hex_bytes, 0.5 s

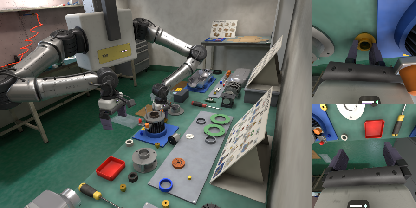R -197 403 686, 0 100 0, -39 0 -92, 94. L -15 618 1042, 0 100 0, -77 0 -64, 32. Base. Camera 637, -4 45 89, 100 8 0

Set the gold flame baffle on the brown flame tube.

8008008008008008000008017FF6FA800800800FFF800800800
